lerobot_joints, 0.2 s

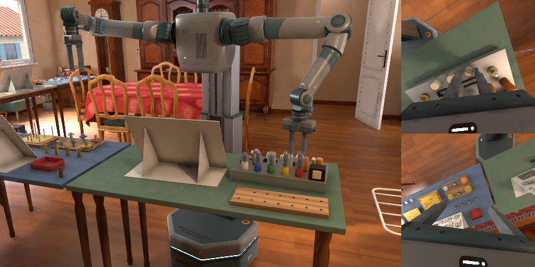R joints 108 71 -97 108 -81 98 -128, 519 -460 1237, 0 0 -100, 26 97 0, 128. L joints 67 101 -125 118 58 -39 28, 197 587 872, 0 0 -100, 4 100 0, 38. Torso joints 883. Base. Camera 1522 1029 1394, -78 -56 -29, -58 81 -2
{"right_j1.pos": 107.5, "right_j2.pos": 71.3, "right_j3.pos": -96.5, "right_j4.pos": 108.0, "right_j5.pos": -81.4, "right_j6.pos": 97.9, "right_j7.pos": -128.0, "right_grip.pos": 100, "left_j1.pos": 66.7, "left_j2.pos": 101.3, "left_j3.pos": -124.7, "left_j4.pos": 118.2, "left_j5.pos": 58.3, "left_j6.pos": -38.6, "left_j7.pos": 28.5, "left_grip.pos": 30, "t1.pos": 883.5, "forward.pos": 0.0, "left.pos": 0.0, "turn_left.pos": 0.0}

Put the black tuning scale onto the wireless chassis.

{"right_j1.pos": 107.5, "right_j2.pos": 71.3, "right_j3.pos": -96.6, "right_j4.pos": 107.9, "right_j5.pos": -81.4, "right_j6.pos": 97.9, "right_j7.pos": -128.0, "right_grip.pos": 100, "left_j1.pos": 67.0, "left_j2.pos": 102.9, "left_j3.pos": -119.0, "left_j4.pos": 123.4, "left_j5.pos": 60.1, "left_j6.pos": -45.5, "left_j7.pos": 25.6, "left_grip.pos": 30, "t1.pos": 883.4, "forward.pos": 0.0, "left.pos": 0.1, "turn_left.pos": 0.0}
